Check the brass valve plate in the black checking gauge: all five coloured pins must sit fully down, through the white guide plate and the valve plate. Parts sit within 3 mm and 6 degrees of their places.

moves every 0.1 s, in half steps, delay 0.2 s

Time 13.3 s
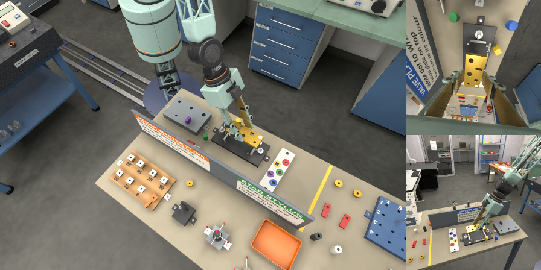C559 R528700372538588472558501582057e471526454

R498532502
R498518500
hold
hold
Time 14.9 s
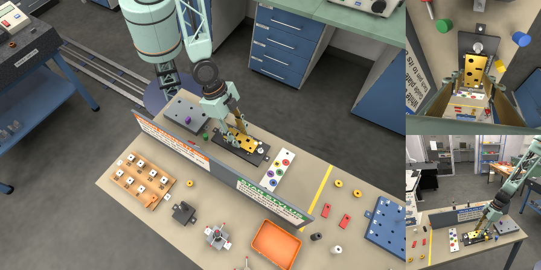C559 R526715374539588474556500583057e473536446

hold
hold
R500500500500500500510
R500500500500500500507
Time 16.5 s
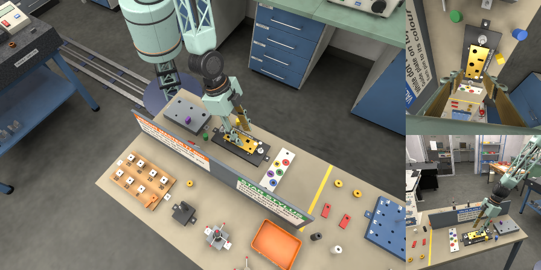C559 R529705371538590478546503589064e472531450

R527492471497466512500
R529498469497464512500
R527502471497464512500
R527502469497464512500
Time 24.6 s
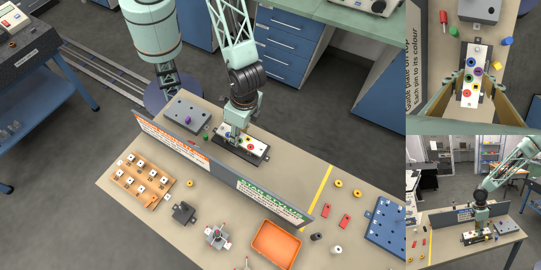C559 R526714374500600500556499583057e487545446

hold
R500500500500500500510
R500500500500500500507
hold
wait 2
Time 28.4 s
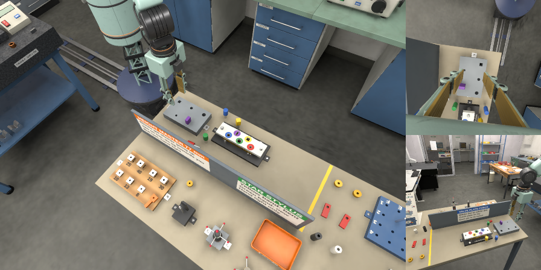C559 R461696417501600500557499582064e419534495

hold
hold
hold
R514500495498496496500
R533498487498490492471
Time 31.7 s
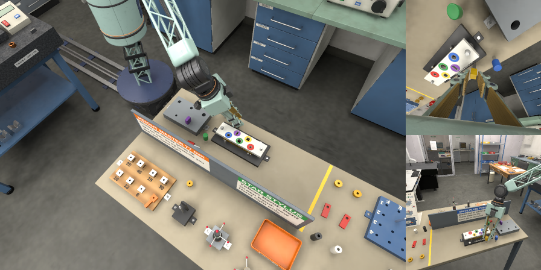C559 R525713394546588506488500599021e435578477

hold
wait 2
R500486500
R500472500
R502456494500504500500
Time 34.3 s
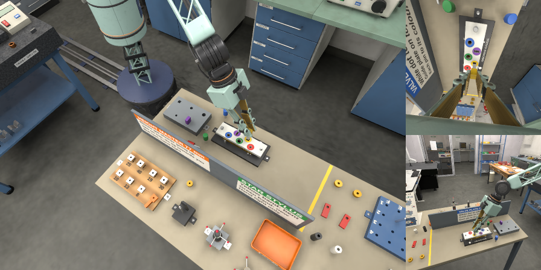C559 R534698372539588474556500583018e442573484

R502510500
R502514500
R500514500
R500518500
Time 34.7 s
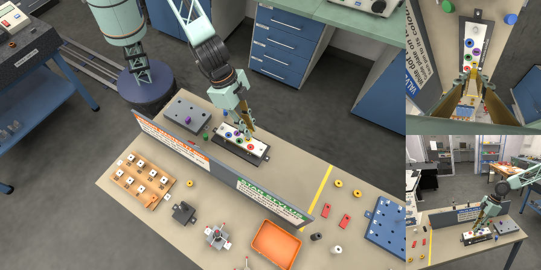C559 R534699372539588474556500583018e442574484

R500522500
R500526500
R500526500
R500520500
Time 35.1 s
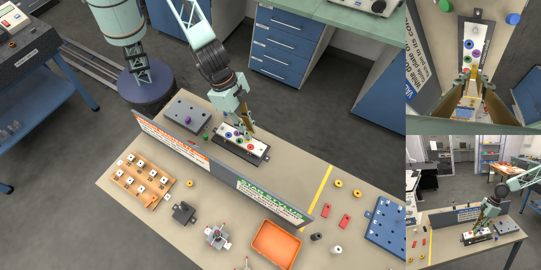C559 R534703372539588474556500583018e443576483

R500516500
hold
hold
hold
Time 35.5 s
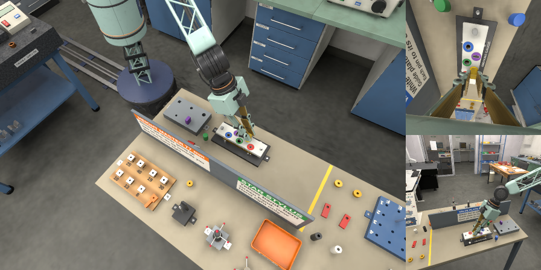C559 R534708372539588474556500583018e443579482

R500502500500500500510
R500502500500500500508
hold
hold
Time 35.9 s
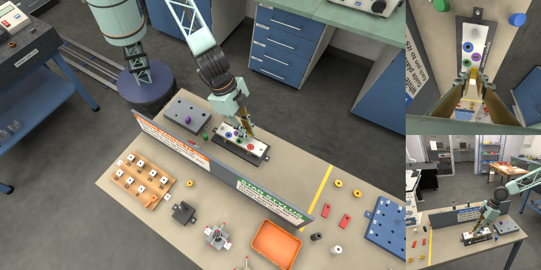C559 R534708372539588474556500583018e443579482

R500498500
R500484500
R498468500
R494452502500500502500
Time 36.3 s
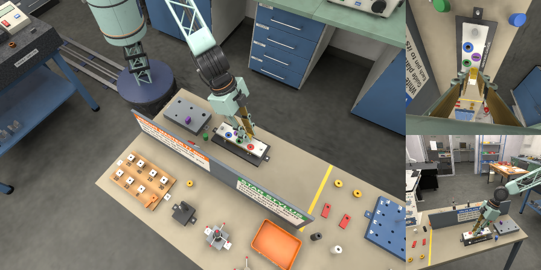C559 R534708372539588474556500583027e443579482

R482448501502500504500
R452458500503498512500
R420474501507494518511
R400490500511494522500
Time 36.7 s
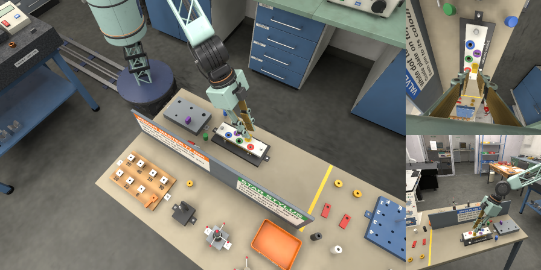C559 R531698373537589474556501583027e442573484

R390498501511494524500
R388508501511494526500
R390512503511494526500
R390516501513494527500
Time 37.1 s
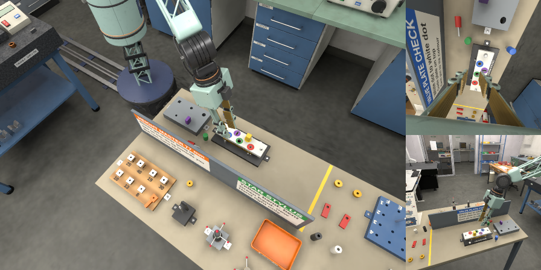C559 R508697373523595481551504586038e434567482

R392522501513494527500
R394532502511494526500
R400542502511494526500
R420556503509494522500
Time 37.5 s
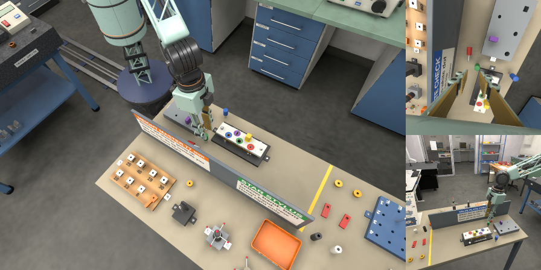C559 R486701374508599489546506588038e429568478

R442566502507496516500
R468558501
R488540499
R498518500
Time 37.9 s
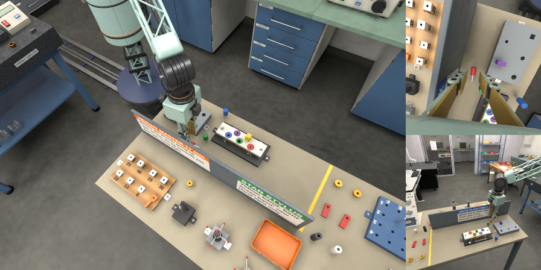C559 R474711374499600494543506590038e427574475

R500506500
hold
hold
R500510500500500502500
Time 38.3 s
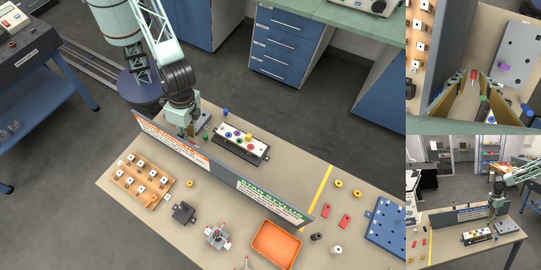C559 R473715374498600494543506590038e428578473

R500522500
R502534500500502502500
R500534500
R500526500
R500518500500500500473
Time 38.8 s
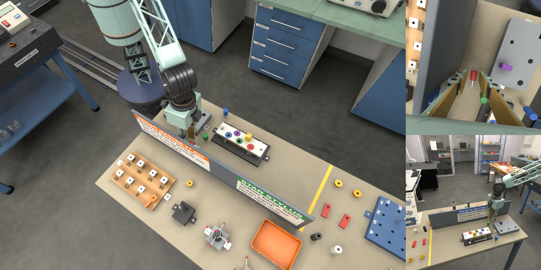C559 R473719374496600494543507590038e429581473

R500510500
R500506500
hold
hold
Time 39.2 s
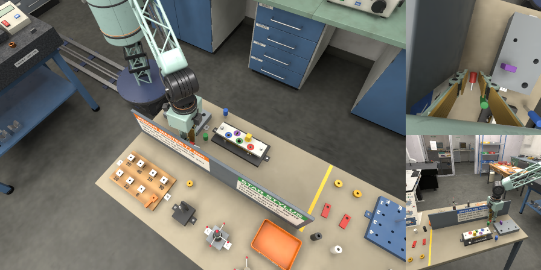C559 R474723374496600494544507590028e429584472

hold
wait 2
R500484500
R496468502
R482446511502504500500
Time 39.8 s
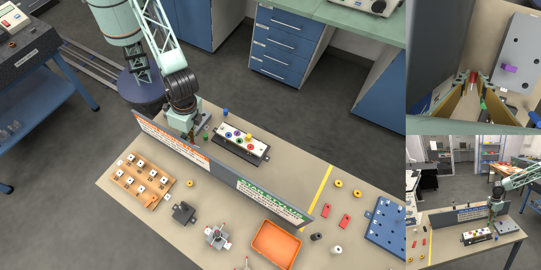C559 R473723374496600494544507590020e429583472

R463442524504508498500
R438456541506512496500
R420482553508514494500
R420516553508516494500
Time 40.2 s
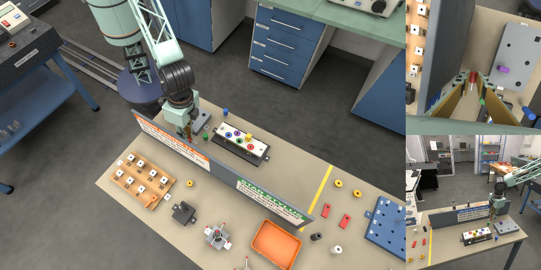C559 R470714376496600494546507589020e426574474

R432532543508514496500
R461540526508508500500
R484534511
R498520502
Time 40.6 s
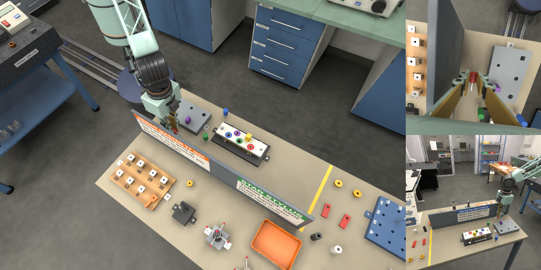C559 R454715386501600497555502583020e416561476

hold
hold
hold
R500510500
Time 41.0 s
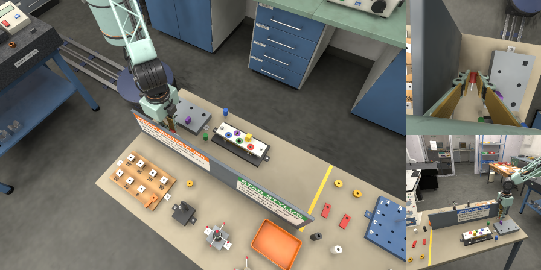C559 R452720388500600500556500583020e416564474

R500518500
R500520500
R500512500
R500504500
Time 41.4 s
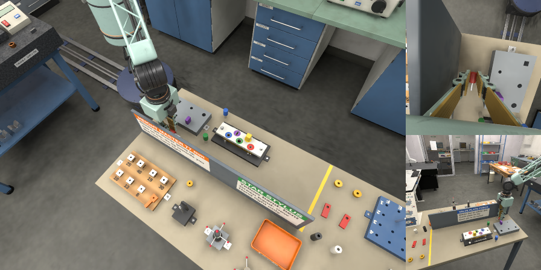C559 R452722388500600500556500583020e416565474

hold
hold
R500500500500500500510
R500500500500500500509
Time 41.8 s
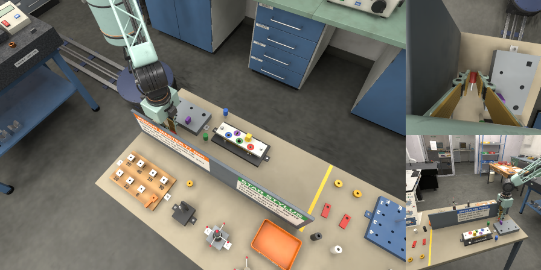C559 R452723388500600500556500583020e416566473

hold
hold
R500498500
R500484500
R500464500
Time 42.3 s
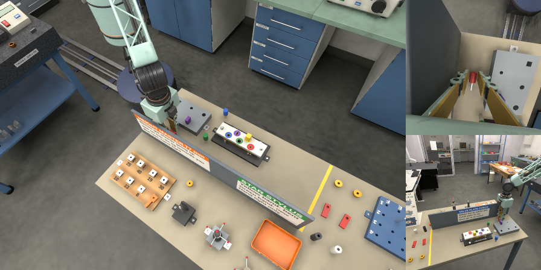C559 R452723388500600500556500583029e416566473

R500436500500502500500
R500416500502504498500
R500396500504506498500
R498390502506510496500
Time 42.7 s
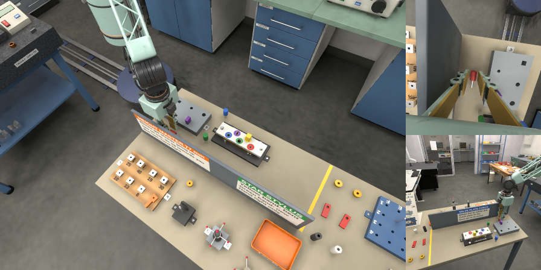C559 R452717388500600500556500583029e416561475

R500390502512520495500
R498400502516528491509
R498424500518532489500
R498448502521534487500
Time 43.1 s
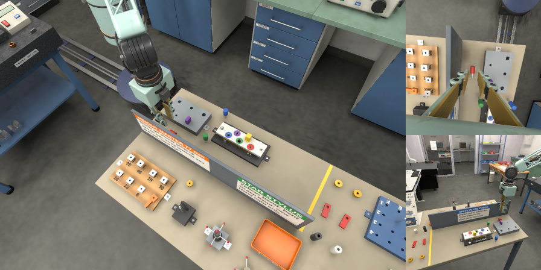C559 R452692388504600504565495576029e410548480

R498470500521534487500
R498486500521534487500
R498494502521534487500
R498498502519534487500
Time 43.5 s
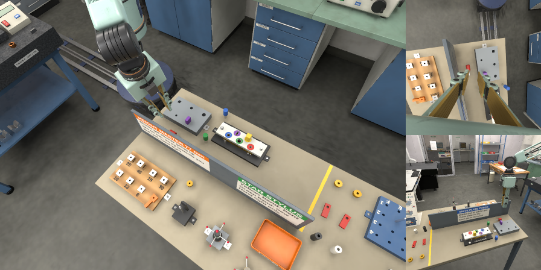C559 R452682388513598513578482559029e406549479

R498502502519534487500
R498500502519534487500
R500500500519536485500
R498500500519536485500
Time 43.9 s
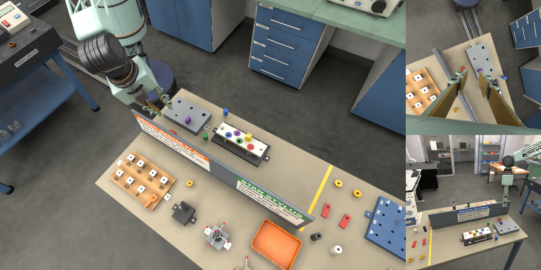C559 R452681389525595520588469536038e400552475

R498500500519534487500
R500500502517534487500
R500500502517534487500
R498498502517534487500
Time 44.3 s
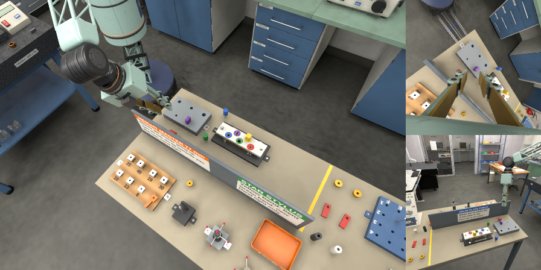C559 R452681389539589524591458508038e393554472

R496500500519534487500
R498500502519534487500
R498500500517534487500
R498500500517534487500
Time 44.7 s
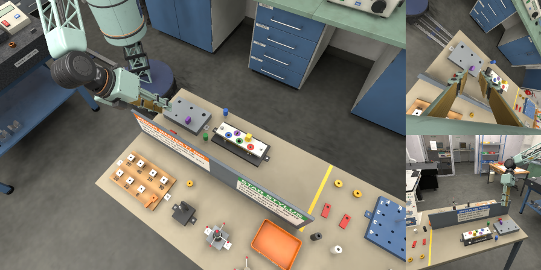C559 R451681389552582523585452481038e387554471

R498498500517534487500
R498498502517534487500
R498498502517536487500
R498500500519536487500
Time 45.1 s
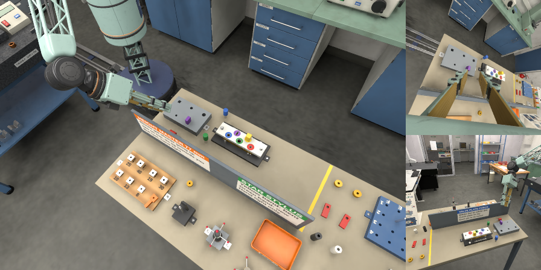C559 R451681389564574518573449455038e381552470

R498500500518534489500
R500500500516532489500
R498498500516534489500
R498498500516534489500
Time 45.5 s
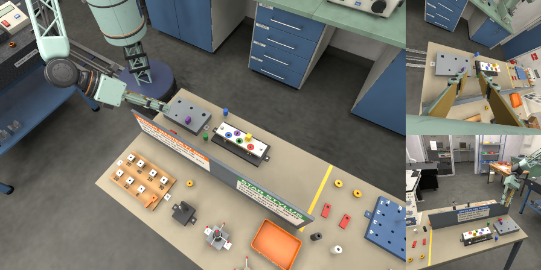C559 R451681389574567510554450432038e377549471

R498498502516534489500
R498500502516534489500
R498500500516534489500
R498500500517534487500
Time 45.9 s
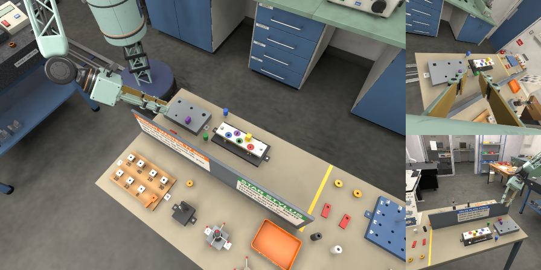C559 R451680389580560498531456416038e374545473

R498498500516534489500
R498500502518534489500
R498500502518534489500
R498500500516534489500
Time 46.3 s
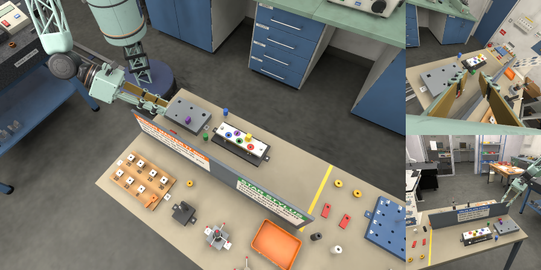C559 R450680389583553484505465406038e373542475

R498500500516534489500
R500500502516534489500
R500504500516534489500
R500506500516534489500
